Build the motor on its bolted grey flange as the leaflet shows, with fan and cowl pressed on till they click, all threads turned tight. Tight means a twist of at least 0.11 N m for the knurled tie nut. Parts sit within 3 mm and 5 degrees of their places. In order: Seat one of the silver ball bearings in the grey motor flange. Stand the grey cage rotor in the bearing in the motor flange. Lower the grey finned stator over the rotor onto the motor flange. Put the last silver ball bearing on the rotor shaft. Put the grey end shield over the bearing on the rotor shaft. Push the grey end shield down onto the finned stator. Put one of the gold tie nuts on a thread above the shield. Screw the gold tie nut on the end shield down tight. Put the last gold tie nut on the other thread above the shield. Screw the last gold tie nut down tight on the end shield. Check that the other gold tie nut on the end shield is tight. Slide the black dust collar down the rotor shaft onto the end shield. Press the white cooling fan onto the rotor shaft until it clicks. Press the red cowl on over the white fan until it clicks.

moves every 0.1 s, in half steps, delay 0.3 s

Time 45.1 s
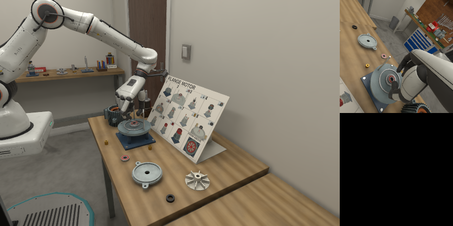C524 R459599457498600499446498416020t524537655i524596657m509562605r486557592l470556585e387491453

R505510502t500504500i500495500
R507512502i500495500
R507512502t500502500i500495500
R506510504500498500500t500502500i500495500
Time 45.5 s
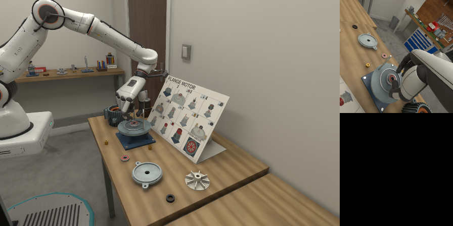C524 R460600457498600499446498416015t524541655i524592657m509562605r486557594l470556585e388491453

R505508502t500503500i501495500
R503506501t500503500i501495500
R502502499t500504500i501494500
Rt500504500i500494500
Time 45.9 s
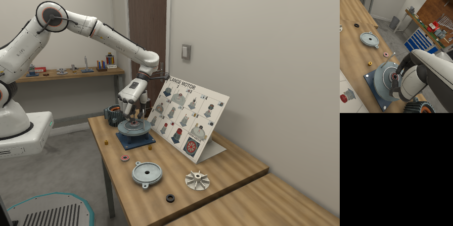C524 R461603458498600498447497415010t524543655i525587657m509562605r486557594l470556585e390494454

Rt500504499i500494499
Rt500504499i500494499
Rt500504500i501495499
R497500499t500504501i501496500
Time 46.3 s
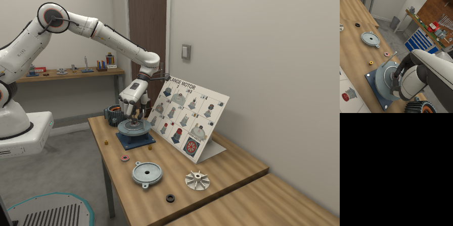C524 R462603459498600498447497415003t524547655i526581658m509562605r486557594l470556585e390494454

R497504499t500504500
R497506499t500505500
R499506498t500505500
R499506498t500505500
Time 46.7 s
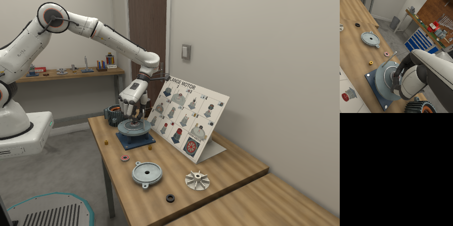C524 R462604459498600498447498415000t524553655i527575657m509562605r486557594l470556585e390494454

R499506498t501501499i500498499
R497508499t501501499i500497499m500500497r500500497l501500498
R497512499t501504497i501494497m500500496r500500496l501500496
R497512499t501511495i502489495m500500495r500500496
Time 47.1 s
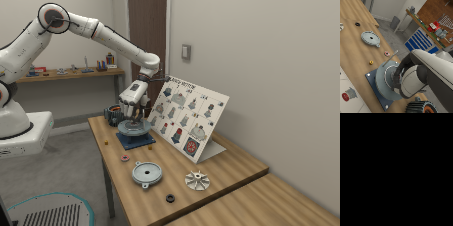C524 R462605459498600498447498415000t524557655i527575657m509562605r486557594l470556585e391495454

R498512501t502514492i503486492m500500495r500500496l501500496
R500512500t502514493i502487493m500500496r500500496l501501496
R500514500m500500496r500500496
R497516499m500500496r500501496l500501497
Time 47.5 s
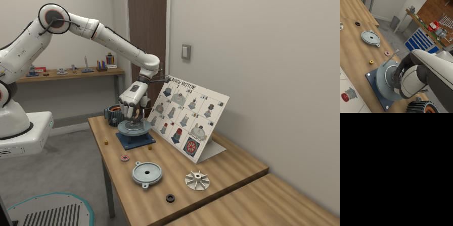C524 R462606458498600498446498416000t524557654i528573655m509562600r486557590l470556581e391495455

R497518499m500500496r500501496l500501497
R497520499m500500496r499501496l500501497
R497522499m500500496r499501497l500501497
R499500498500500500500m500501496r499501497
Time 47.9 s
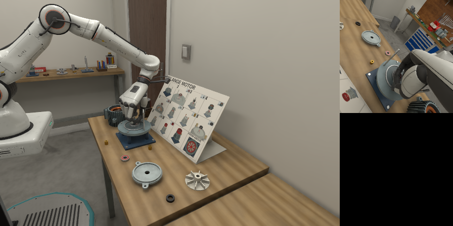C524 R462607458499600498447498416000t524558653i527572654m509562595r486557585l470557577e392496455

R497498499r500502498l500501498
Rm500501498
Rm500501499r500502499l500501499
Rr499502499
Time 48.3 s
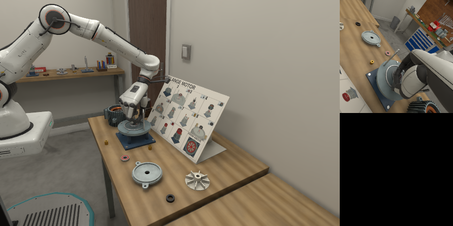C524 R462607458499600498447497416000t524557653i527572655m509563591r486558581l469558574e391496455

hold
R496498499501500502500t502512494i502489494m500500501
R496488499t501503497i500499497m500500503r500499502l501498503
R495476498t500489501i498514500m500497511r500497509l501498505
R489468493503502501500t500482501i497522501m500499510r500498508l501497511
R484468491t500482502i497519502m500499507r500498511l501498509
